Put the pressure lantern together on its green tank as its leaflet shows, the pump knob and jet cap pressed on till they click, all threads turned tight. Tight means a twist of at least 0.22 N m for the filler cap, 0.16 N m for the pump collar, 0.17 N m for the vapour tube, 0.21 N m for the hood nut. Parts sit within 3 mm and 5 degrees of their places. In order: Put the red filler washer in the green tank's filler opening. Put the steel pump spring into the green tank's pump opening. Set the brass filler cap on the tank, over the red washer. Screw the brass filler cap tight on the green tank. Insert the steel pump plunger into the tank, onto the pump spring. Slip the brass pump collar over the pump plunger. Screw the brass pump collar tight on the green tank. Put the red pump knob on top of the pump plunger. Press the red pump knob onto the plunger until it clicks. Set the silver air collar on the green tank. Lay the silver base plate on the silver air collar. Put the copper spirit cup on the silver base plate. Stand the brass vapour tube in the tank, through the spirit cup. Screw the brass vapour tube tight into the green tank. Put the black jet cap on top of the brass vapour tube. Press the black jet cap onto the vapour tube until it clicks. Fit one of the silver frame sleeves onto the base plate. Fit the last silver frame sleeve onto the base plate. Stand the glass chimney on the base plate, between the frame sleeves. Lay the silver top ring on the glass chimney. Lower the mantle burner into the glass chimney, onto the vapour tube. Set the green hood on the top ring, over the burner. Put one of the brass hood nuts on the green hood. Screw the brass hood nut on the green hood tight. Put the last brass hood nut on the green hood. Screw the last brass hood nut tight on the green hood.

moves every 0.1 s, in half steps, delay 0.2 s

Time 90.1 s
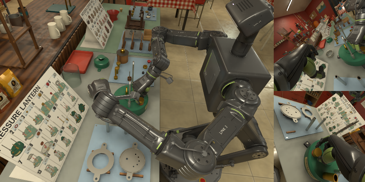C545 R511679414498600500414498449013t503527624i526566625m507545570r490541562l479540556e538634504 L471639381488593536529538412028t516483607i516424608m506456574r490460566l479461559e545620307

Rt510512497i495488497
Rt504498500i497501500
Rt501495500i499504500
Ri501504500
R502498502t494498500i506502500
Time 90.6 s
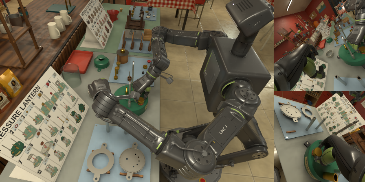C545 R511679414498600500414498449019t514523624i515569625m507545570r490541562l479540556e538634504 L471639381488593536529538412028t516483607i516424608m506456574r490460566l479461559e545620307

Rt487502500i513498500
Rt482507500i517493500
Rt485509500i513492500
Rt495510499i505491499
Rt505512499i497489498
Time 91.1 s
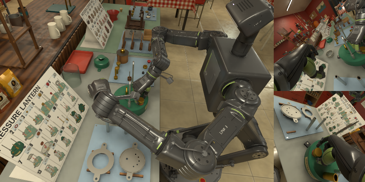C545 R511679414498600500414498449021t502522624i528570625m507545570r490541562l479540556e538634504 L471639381488593536529538412028t516483607i516424608m506456574r490460566l479461559e545620307

Rt510513499i492487497
Rt511507500i493490497
hold
Rt512506500i493491497
Rt512507499i492492497
